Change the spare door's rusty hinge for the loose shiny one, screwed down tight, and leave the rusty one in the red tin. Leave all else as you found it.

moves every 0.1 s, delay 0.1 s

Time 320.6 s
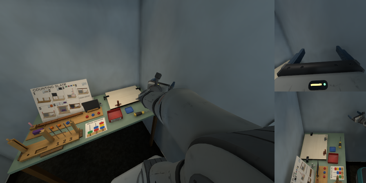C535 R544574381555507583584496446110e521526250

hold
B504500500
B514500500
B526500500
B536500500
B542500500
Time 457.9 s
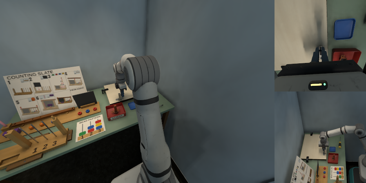C535 R470620400500600500542500409008e502533317

R500504500
R500504500
R500504500
R500504500
R500500500
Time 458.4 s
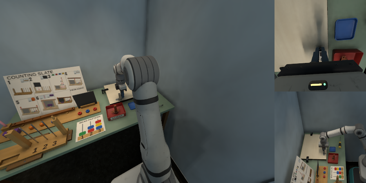C535 R470621400500600500542500409008e502533318

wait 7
R500501500
hold
hold
R500502500
hold
R500501499
hold
R500502500
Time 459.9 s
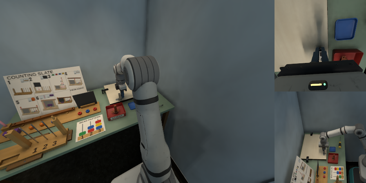C535 R470621400500600500542500409008e502533318

R499501501
R499500500
R499500500
R500501500500500500500
R500502500
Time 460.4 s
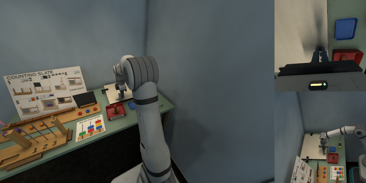C535 R470622400500600500542500409008e501533318

R500502500
hold
R499501500500500500500
R500502500
R500503500
hold
R500503500499500499500
R500502500
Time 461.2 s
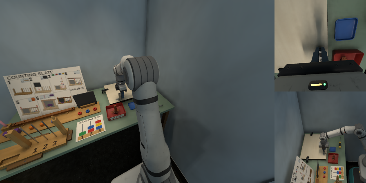C535 R470623400500600500542500409008e501533318

hold
hold
hold
R500500500
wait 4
R500500500500500500540
R500500500500500500540
R500500500500500500540
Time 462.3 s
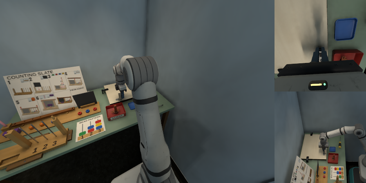C535 R470623400501600499542498409009e501534318

R500500500500500500540
R500500500500500500533
hold
hold
hold
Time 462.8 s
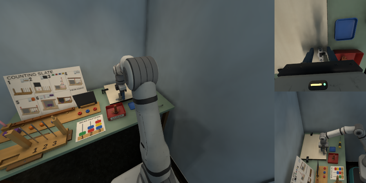C535 R470623400501600499542498409054e501534318

hold
hold
R501496499
R502489498501500499500
R510486493502500496500
R521489483504501490500
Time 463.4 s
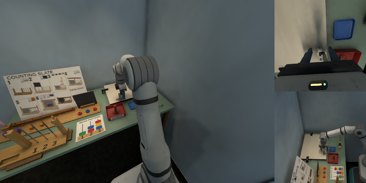C535 R472619399504600500542499409056e502532316

R533493474507501485500
R541494468509501482500
R545495465509502480500
R546495464509502479500
R545494464510501479500
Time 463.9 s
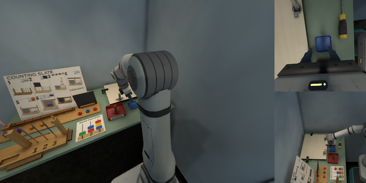C535 R492616382535593514539499408056e508525297

R546493464510501479500
R541500469508502482500
R533512478506501486500
R522516488504501491500
R510510495
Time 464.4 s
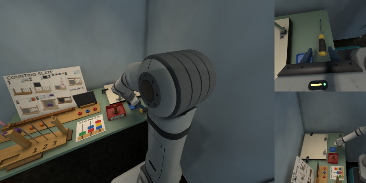C535 R511619369559577524537501407056e513523285

hold
hold
hold
R504509502
R508517504499499500500
R508519504
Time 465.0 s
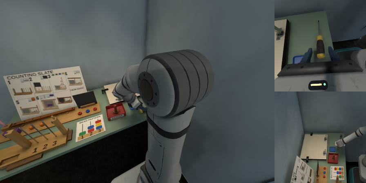C535 R512621369560577524537501407056e512523286

R507515503
R507513503
R506512503
R504508501
hold
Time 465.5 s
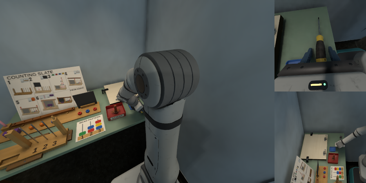C535 R516630370559577524538500407056e510524292

hold
R500499500
R500499500500500500460
R500500500500500500460
R500500500500500500460
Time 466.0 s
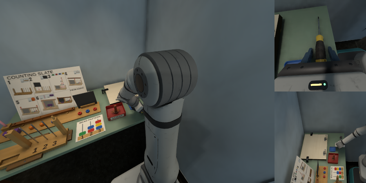C535 R516630370559577524538500407049e511524292

R500500500500500500460
R500499500500500500465
hold
hold
R500500500
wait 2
R497477498496502515500
R492453496491502531500
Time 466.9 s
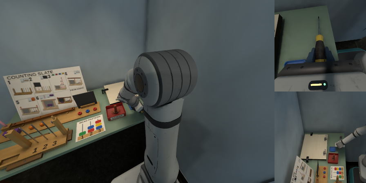C535 R516629370558578523538499407033e513523288

R487444492489502540500
R480451490488502541500
R476456486488503542500
R474458483488503542500
R472459482487502542500
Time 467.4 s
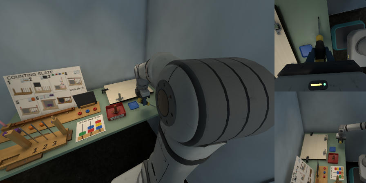C535 R507604365492600504530506405033e518523272

R473459482486502542500
R476462483486502539500
R479469486487501536500
R484483489489500530500
R490498493491500523500
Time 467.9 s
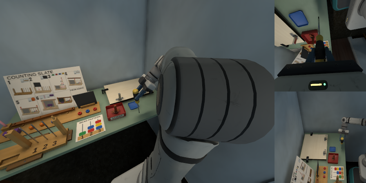C535 R495586356430570486524504403033e518523277

R494512496493501517500
R498521498495501512500
R506522500497500507500
R513519503499500501500
R520516505502500491500
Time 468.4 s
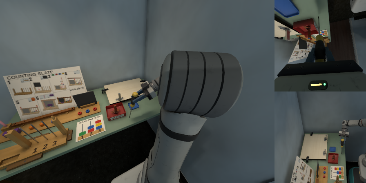C535 R495593355416550481523501403033e521523287

R524515506504500482500
R526519507506500475500
R524521507507500475500
R515515505505500482500
hold
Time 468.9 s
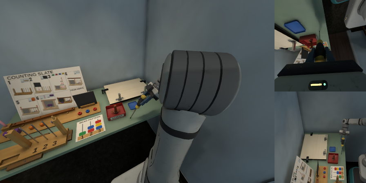C535 R507601358434573484523500403033e521523285

hold
R500502501
hold
R503505501
R507507502
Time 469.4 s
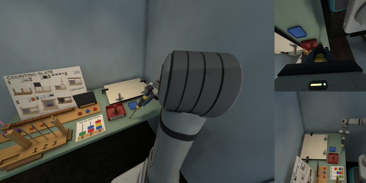C535 R507601358436575484524499403032e521523285

R509509503
R507504503
R499481501
R489457501503498498500
R478453506508491496500
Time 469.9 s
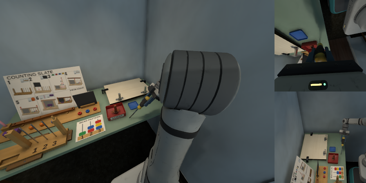C535 R510601359437576485523500403032e521523284

R469465514514483494500
R460478523519474492500
R453486529523468490500
R451490532523464489500
R451491532521463488500
